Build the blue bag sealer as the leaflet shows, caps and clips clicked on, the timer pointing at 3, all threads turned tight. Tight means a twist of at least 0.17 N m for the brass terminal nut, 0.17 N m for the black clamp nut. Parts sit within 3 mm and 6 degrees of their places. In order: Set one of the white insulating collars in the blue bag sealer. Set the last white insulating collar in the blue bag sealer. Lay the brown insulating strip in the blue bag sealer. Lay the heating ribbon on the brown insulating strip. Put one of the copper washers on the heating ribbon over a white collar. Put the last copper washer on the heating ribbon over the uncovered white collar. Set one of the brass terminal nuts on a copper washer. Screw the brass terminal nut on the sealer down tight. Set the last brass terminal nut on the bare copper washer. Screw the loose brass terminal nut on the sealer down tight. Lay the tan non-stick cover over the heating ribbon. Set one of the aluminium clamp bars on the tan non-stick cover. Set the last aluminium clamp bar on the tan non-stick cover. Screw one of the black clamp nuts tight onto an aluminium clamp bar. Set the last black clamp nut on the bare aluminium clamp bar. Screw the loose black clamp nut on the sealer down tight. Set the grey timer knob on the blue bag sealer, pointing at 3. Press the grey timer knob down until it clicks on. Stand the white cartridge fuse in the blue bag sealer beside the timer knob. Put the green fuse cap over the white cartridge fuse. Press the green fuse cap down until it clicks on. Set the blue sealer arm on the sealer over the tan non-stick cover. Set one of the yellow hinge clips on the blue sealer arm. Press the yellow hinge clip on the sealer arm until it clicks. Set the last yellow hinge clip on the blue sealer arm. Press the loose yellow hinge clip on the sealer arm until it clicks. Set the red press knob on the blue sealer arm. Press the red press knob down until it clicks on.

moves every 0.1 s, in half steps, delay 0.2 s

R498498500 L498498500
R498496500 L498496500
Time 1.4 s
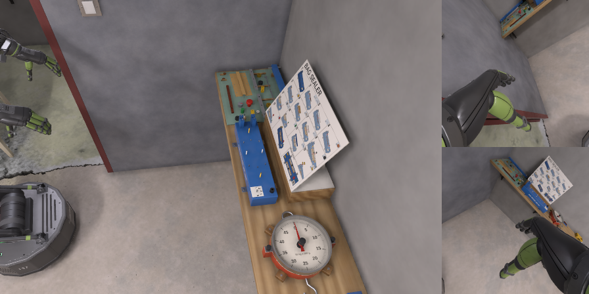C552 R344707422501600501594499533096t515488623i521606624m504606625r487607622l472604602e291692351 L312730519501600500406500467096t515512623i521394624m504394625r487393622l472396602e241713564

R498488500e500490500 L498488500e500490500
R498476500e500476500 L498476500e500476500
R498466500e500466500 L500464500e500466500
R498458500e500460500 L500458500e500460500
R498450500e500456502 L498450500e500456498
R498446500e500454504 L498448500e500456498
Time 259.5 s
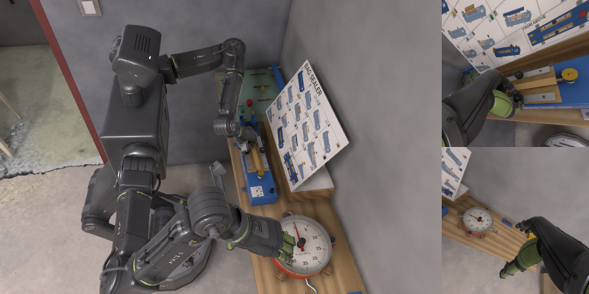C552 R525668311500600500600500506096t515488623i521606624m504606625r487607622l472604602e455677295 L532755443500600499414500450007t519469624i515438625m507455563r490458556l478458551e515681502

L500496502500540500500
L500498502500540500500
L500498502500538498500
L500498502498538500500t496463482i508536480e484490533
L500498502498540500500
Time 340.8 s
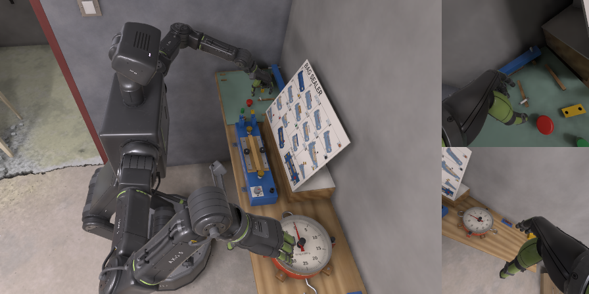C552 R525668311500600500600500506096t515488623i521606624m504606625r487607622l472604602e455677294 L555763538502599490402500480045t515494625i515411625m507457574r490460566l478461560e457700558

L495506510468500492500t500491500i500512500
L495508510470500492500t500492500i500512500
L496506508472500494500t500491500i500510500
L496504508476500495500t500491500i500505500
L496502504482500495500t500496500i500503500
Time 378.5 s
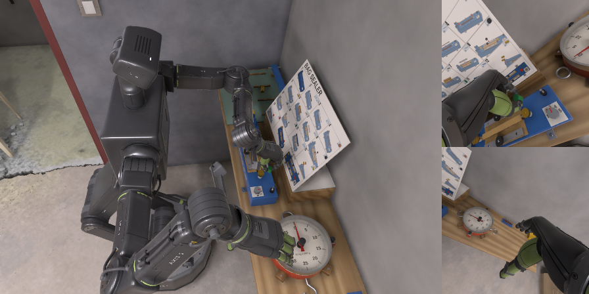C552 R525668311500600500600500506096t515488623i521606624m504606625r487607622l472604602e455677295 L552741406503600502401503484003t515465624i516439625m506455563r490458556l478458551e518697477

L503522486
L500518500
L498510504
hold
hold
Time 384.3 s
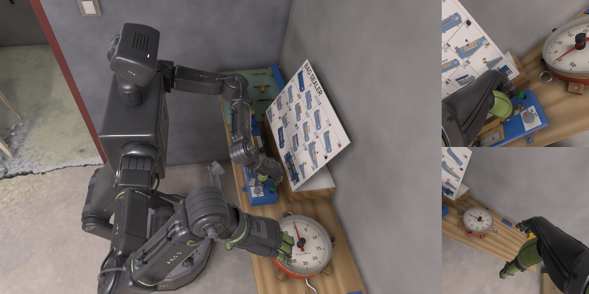C552 R524668311501600500600499506096t515488623i521606624m504606625r487607622l472604602e455676294 L550748399505600498401505485011t515471624i515435625m507456574r490460566l479461559e518700474

hold
L489534509i499500502
L489528509
L489522511
L491520512
L493520512
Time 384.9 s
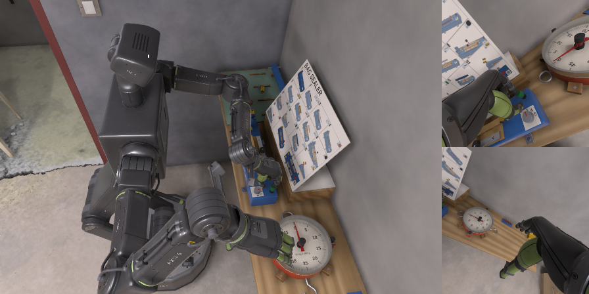C552 R525668311501600500600499506096t515488623i521606624m504606625r487607622l472604602e455676294 L549748399505600498401504486012t515471624i515433626m507456574r490460566l479461559e518700474

L493520512i499503500
hold
Li499504500
L493518510
L496510506i500504499
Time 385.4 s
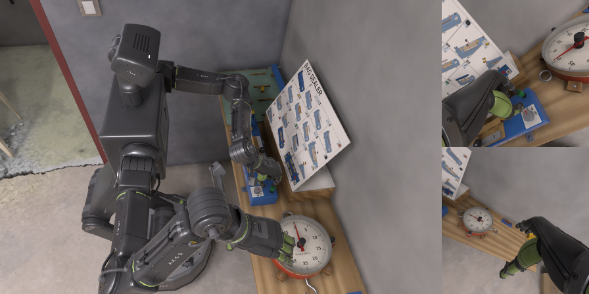C552 R525668311500600500600499506096t515488623i521606624m504606625r487607622l472604602e455676294 L549748399504600498401503486012t515471624i515433626m507456574r490460566l479461559e518700475

L500502504
L510490501
L518478499i500503499
L520476499i500499499e500482494
L518482503i500498500e500486496
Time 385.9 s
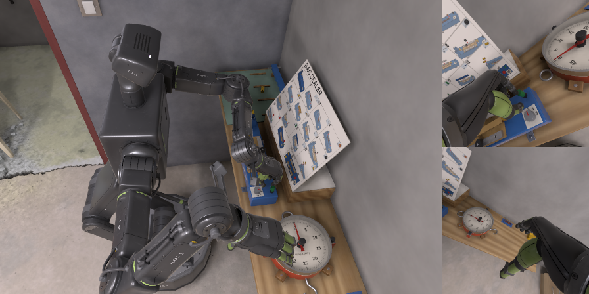C552 R525668311500600500600500506096t515488623i521606624m504606625r487607622l472604602e455676294 L550747400501600499401501485010t515471624i515436626m507456574r490460566l479461559e518700474

L510490505e500494498
Le500498498
hold
hold
L498484506t500506500i500494500
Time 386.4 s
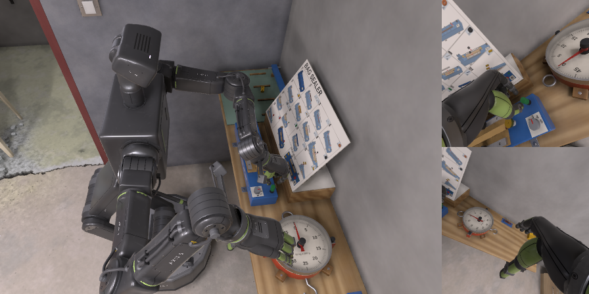C552 R525668311500600500600500506096t515488623i521606624m504606625r487607622l472604602e455677294 L554744400500600499401500485011t515471624i515435625m507456574r490460566l479461559e518697473

L499474514t500510500i500490500
L498478540500500498500
L496486570498500496500
L495488592498500494500e499492588
L494490606498500494500
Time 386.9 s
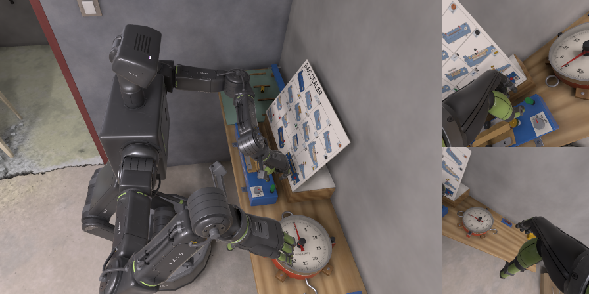C552 R525668311500600500600500506096t515488623i521606624m504606625r487607622l472604602e455677294 L554740405502600499401502485024t515480624i515426625m507456574r490460566l479461559e518695482

L494492610498500496500
L494492608498500496500
L494494606500500494500e466494600
L494494606500500494500
L494492608498500494500
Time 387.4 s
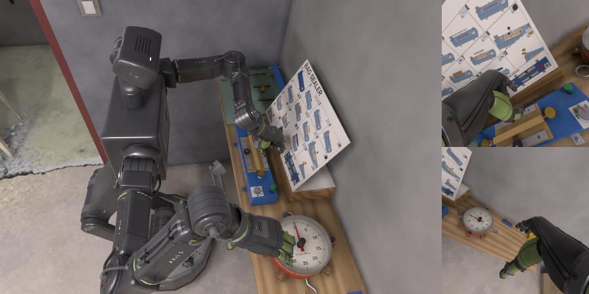C552 R525668311501600500600499506096t515488623i521606624m504606625r487607622l472604602e455677295 L554738431507600497401506485025t515481624i515425625m507456574r490460566l479461559e514695505

L494496610498500496500
L494492610498500496500
L494492608498500494500e425494586
L494492608500500494500
L496492608500498494500
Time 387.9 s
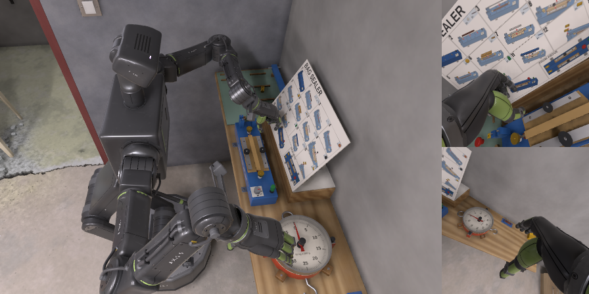C552 R525668311500600500600500506096t515488623i521606624m504606625r487607622l472604602e455677294 L553737463513599496402512485026t515481624i515425625m507456574r490460566l479461559e495695537

L498494608498498494500
L502498608498500494500
L508502609498500494500
L514504607498500494500e424494534
L522508605498500494500
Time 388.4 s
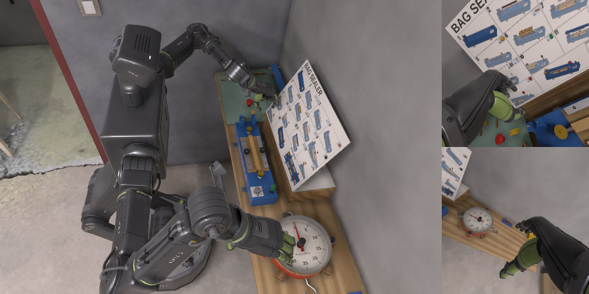C552 R525668311500600500600500506096t515488623i521606624m504606625r487607622l472604602e455677294 L553736489518598495403517485026t515481624i515425625m507456574r490460566l479461559e476695551

L530512602498500494500
L537518600498500494500
L543518596498500492500
L545522595
L545522595498498494500
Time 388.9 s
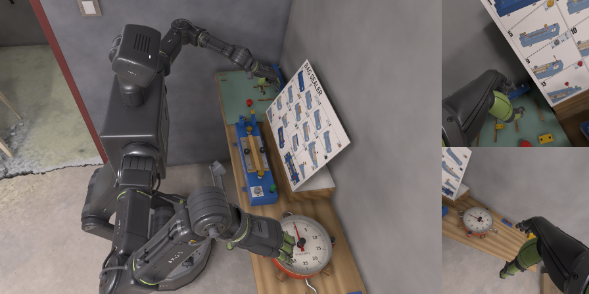C552 R525668311500600500600500506096t515488623i521606624m504606625r487607622l472604602e455677294 L561739518524597493404522485026t515481624i515425625m507456574r490460566l479461559e460695557

L545522593498498492500
L545520593500500492500
L543520589500500494500e527500491
L540520582498500494500e537506488
L531526560500500494500e531514488
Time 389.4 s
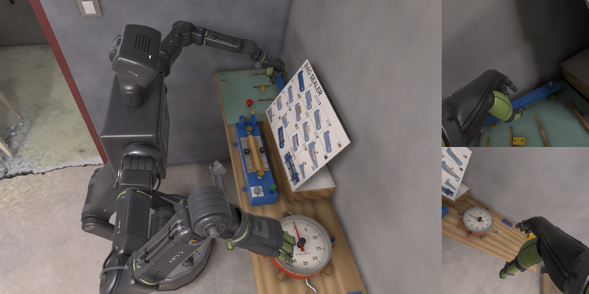C552 R525668311500600500600500506096t515488623i521606624m504606625r487607622l472604602e455677294 L574745543529595492405528484026t515481624i515425625m507456574r490460566l479461559e462698557

L516538537e521516491
L505536516
L500528506
L498512500
L498504498
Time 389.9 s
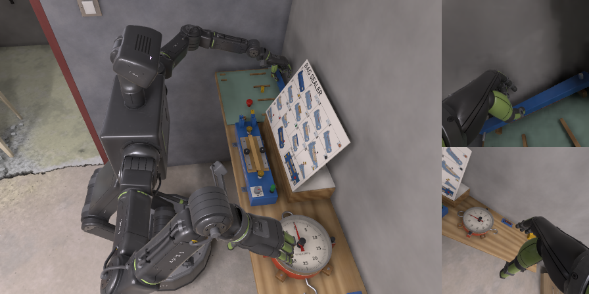C552 R525668311500600500600500506096t515488623i521606624m504606625r487607622l472604602e455677295 L582754557532594492406531484026t515481624i515425625m507456574r490460566l479461559e469701554

hold
hold
L498498500
hold
L498500498
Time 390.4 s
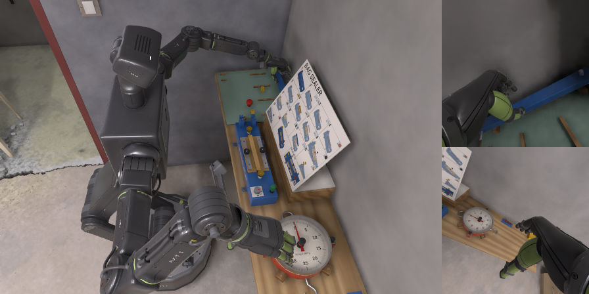C552 R525668311500600500600500506096t515488623i521606624m504606625r487607622l472604602e455677295 L582756558533594492406531484026t515481624i515425625m507456574r490460566l479461559e470701554

L498504498
L498512496498500500500
L498520498
L498526498
L498526500
L498522502
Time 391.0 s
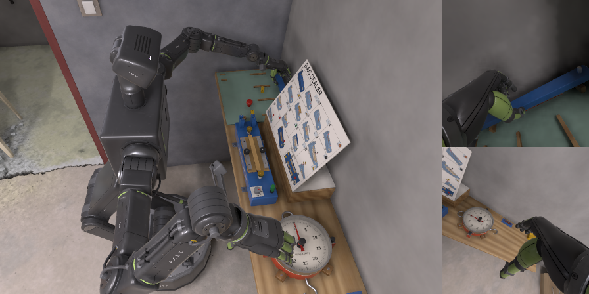C552 R525668311500600500600500506096t515488623i521606624m504606625r487607622l472604602e455677295 L582759557533594491406531483026t515481624i515425625m507456574r490460566l479461559e470702554

L498516500
L498510500
hold
hold
hold
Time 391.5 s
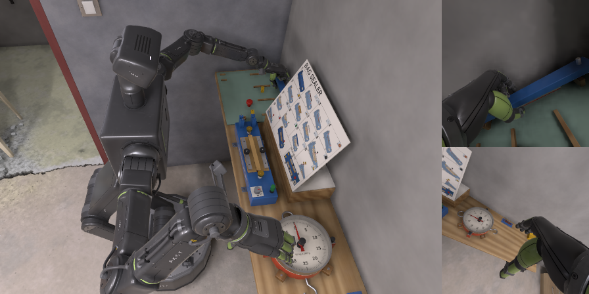C552 R525668311500600500600500506096t515488623i521606624m504606625r487607622l472604602e455677295 L582765557533594491406531483026t515481624i515425625m507456574r490460566l479461559e471705553

hold
hold
L500498498
hold
L498498498
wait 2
Lt500494500i500505500
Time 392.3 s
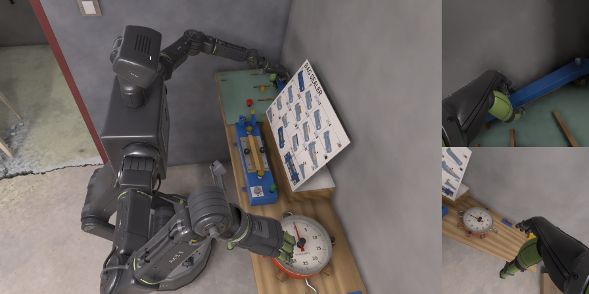C552 R525668311500600500600500506096t515488623i521606624m504606625r487607622l472604602e455677295 L582765557533594491406531483026t515481624i515425625m507456574r490460566l479461559e471705553

hold
Li500505500
Lt500496500i500505500
Lt500501500i500505500
Li500505500
Lt501493498i501507498
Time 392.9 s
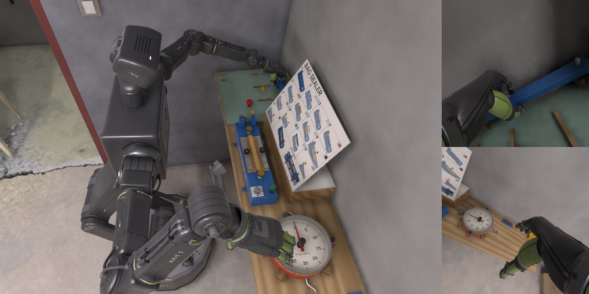C552 R525668311500600500600500506096t515488623i521606624m504606625r487607622l472604602e455677295 L582765557533594491406531483018t515476624i515431625m507456574r490460566l479461559e471705553

Lt502479495i503519494m500500497r500500497l500500498
Lt503467488i505530487l501500497
Lt503465487i505532486m500500497r500500497
Li505533485m500500497r500500497l501499497
Lt504467487m500500497r500500497
Lm500500497l500500498
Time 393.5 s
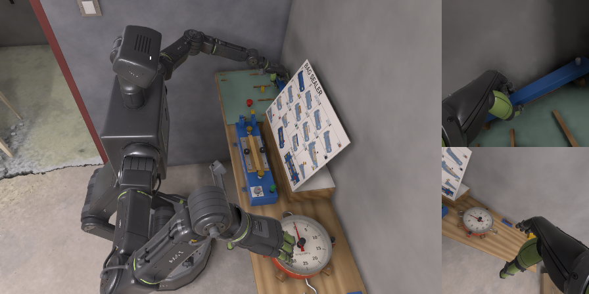C552 R525668311500600500600500506096t515488623i521606624m504606625r487607622l472604602e455677295 L582765557533594491406531483013t515474624i515434625m507456571r490460563l479461557e471705553

Lm500500497r500500497l500500498
hold
L498496500m500500497r500499497l500499498
L496490500
L494480500m500500497l500499498
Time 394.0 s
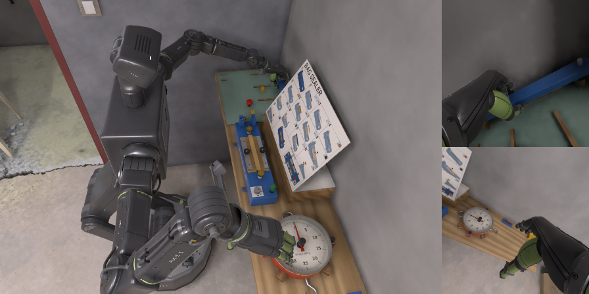C552 R525668311500600500600500506096t515488623i521606624m504606625r487607622l472604602e455677295 L582765557533594491406531483013t515473624i517434625m507456567r490460559l479460553e471705553

L488466497r500499499
L478456497
L460452494
L440456491t506466486m500499499r499499499
L425456488
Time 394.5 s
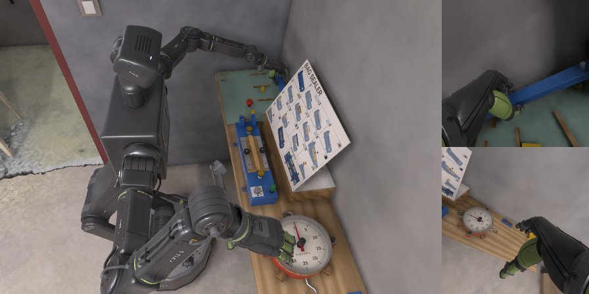C552 R525668311500600500600500506096t515488623i521606624m504606625r487607622l472604602e455677295 L579758556533594491406531483013t514474624i517434625m507456563r490458557l478459551e468702555

L413454485
L407452483
L405450481
L407450473
L414452461498502500500
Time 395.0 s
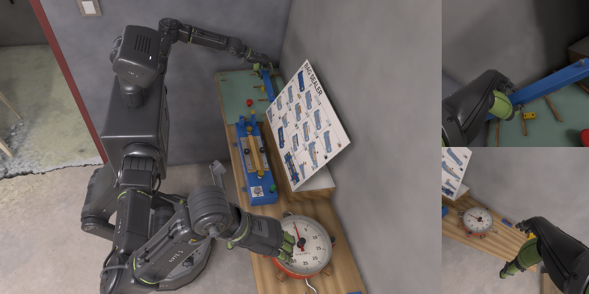C552 R525668311500600500600500506096t515488623i521606624m504606625r487607622l472604602e455677295 L557747553533594492407531483014t515474624i517435625m507455563r490458556l478459551e446696560

L425458446
L438464430e444498493
L456472417e470504496
L473480410e496506502
L489486405
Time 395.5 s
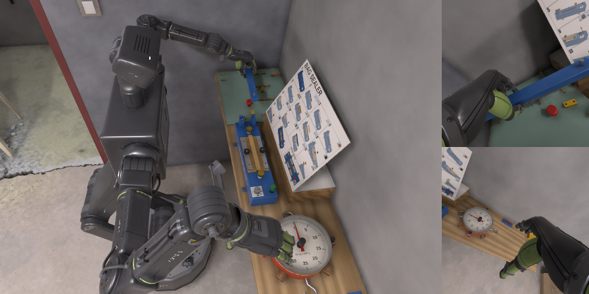C552 R525668311500600500600500506096t515488623i521606624m504606625r487607622l472604602e455677295 L536736539533594491407532484014t515474624i517435625m507455563r490458556l478459551e424693559

L499492404
L507496404
L509498406
L509498404
L509496404
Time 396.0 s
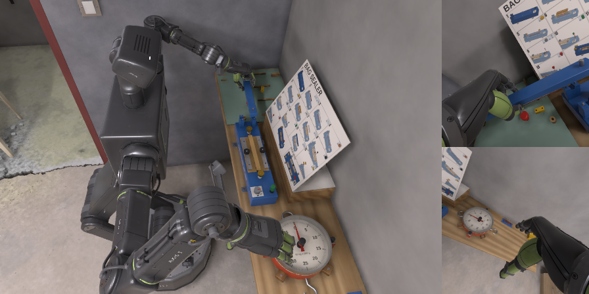C552 R525668311500600500600499506096t515488623i521606624m504606625r487607622l472604602e455677295 L534734513533594491406531484014t515474624i517435625m507455563r490458556l478459551e432694560

L509496406
L509498406e613500480
L509498406
L509496406t506466486i504532486
L507498406
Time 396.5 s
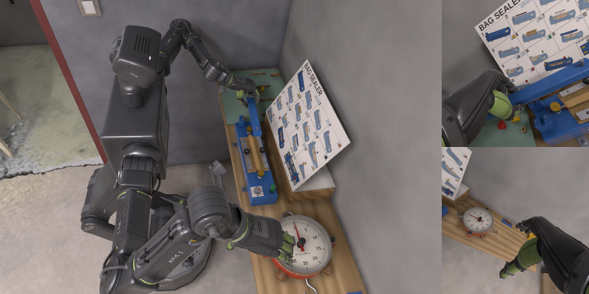C552 R525668311500600500600500506096t515488623i521606624m504606625r487607622l472604602e455677295 L537734485533594491406531484014t515474624i517435625m507455563r490458556l478459551e466695556

L505498410
L504502418e594504433
L502506428e578506434
L499508438500502498500e561506439
L497512444
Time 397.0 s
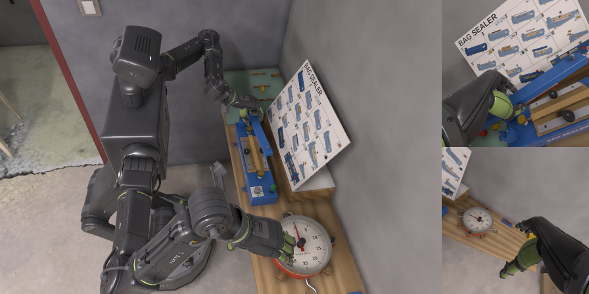C552 R525668311500600500600500506096t515488623i521606624m504606625r487607622l472604602e455677295 L539735461532594491406531484014t518474624i515435625m507455563r490458556l478459551e494698539

L497512450
L496514456500500500500
L498510468t501465486i506530487
L497506480
L496500492
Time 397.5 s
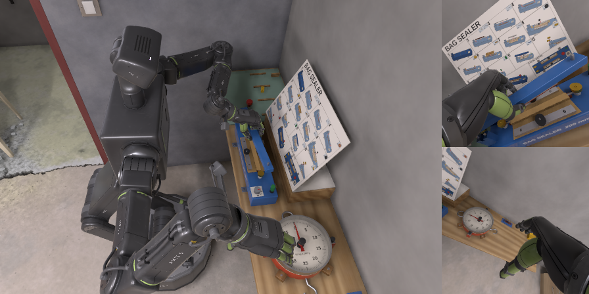C552 R525668311500600500600500506096t515488623i521606624m504606625r487607622l472604602e455677295 L539739448533594491406531485014t518474624i515435625m507455563r490458556l478459551e503701527

L496498500
hold
hold
hold
hold
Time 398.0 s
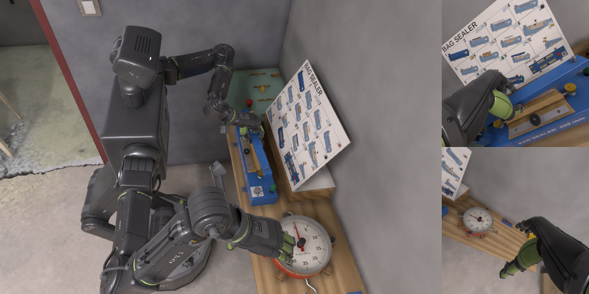C552 R525668311500600500600500506096t515488623i521606624m504606625r487607622l472604602e455677295 L539740446533594491406531484014t517474624i515435625m507455563r490458556l478459551e505702524

hold
Lt501465486i506531486
L496496504
hold
hold
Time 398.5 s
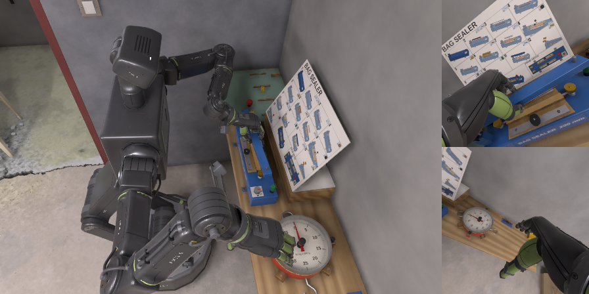C552 R525668311500600500600500506096t515488623i521606624m504606625r487607622l472604602e455677295 L539740446533594491406531485014t516474624i515435625m507455563r490458556l478459551e505702524

hold
L500500504498502504500
L502502504496502508500
L504502506495504510500
L504502504495504510500
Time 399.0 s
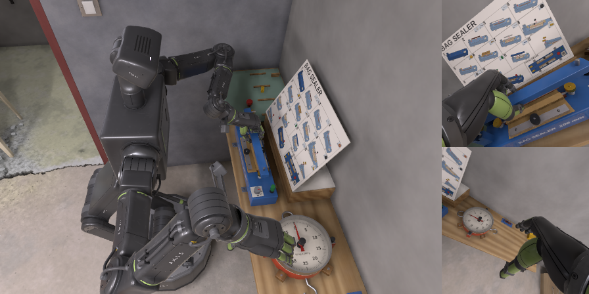C552 R525668311500600500600500506096t515488623i521606624m504606625r487607622l472604602e455677295 L539740447531595490406529485014t515474624i515435625m507455563r490458556l478459551e505702525

L500500504496502506500
hold
hold
hold
L498498500
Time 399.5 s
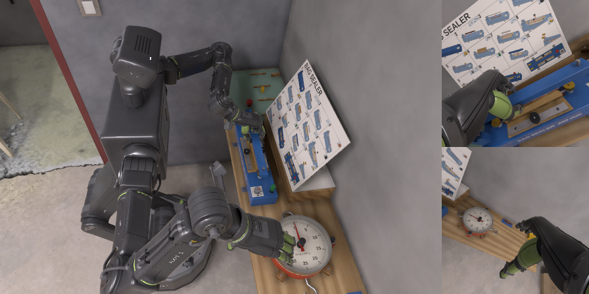C552 R525668311500600500600500506096t515488623i521606624m504606625r487607622l472604602e455677295 L540741447525596486404523486014t515474624i515435625m507455563r490458556l478459551e503702528

L498500500
L496502502
L496500502500498500500
L496498502
hold
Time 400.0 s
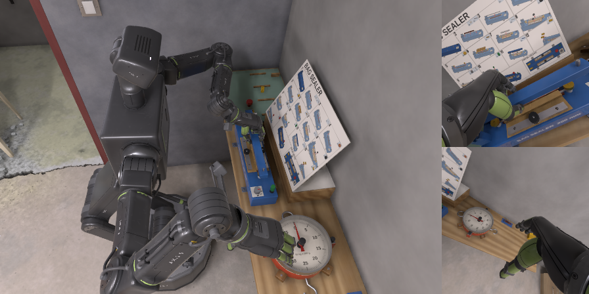C552 R525668311500600500600500506096t515488623i521606624m504606625r487607622l472604602e455677295 L540742447525596486404523486014t515474624i515435625m507455563r490458556l478459551e503703527

hold
L498502502e500498502
L498508502498500502500e500498500
L498510502
L496510504
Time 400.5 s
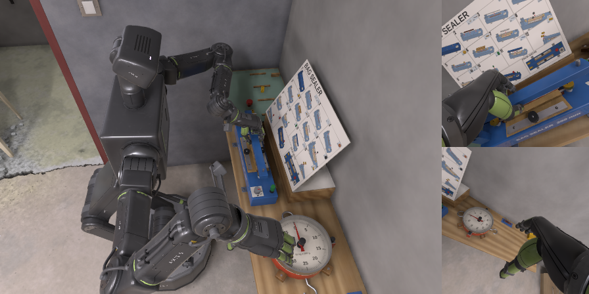C552 R525668311500600500600500506096t515488623i521606624m504606625r487607622l472604602e455677295 L539743447525596486404523485014t515474624i515435625m507455563r490458556l478459551e503703527

L498508504
L498508502
L500506502
L498506502
L498508502500498500500
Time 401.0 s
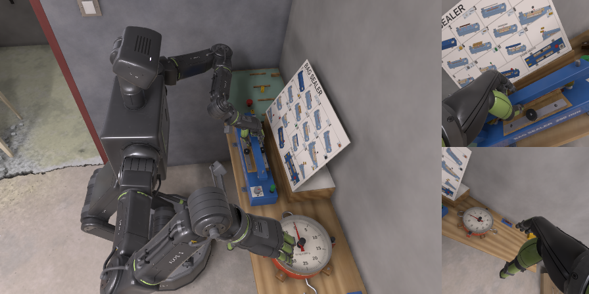C552 R525668311500600500600500506096t515488623i521606624m504606625r487607622l472604602e455677295 L539747447524596486404522485014t515474624i515435625m507455563r490458556l478459551e503705527

L498506502
L498502502
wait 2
L498500502t501481495i503516495
Lt499500500i500501500
Lt500502500i500498500
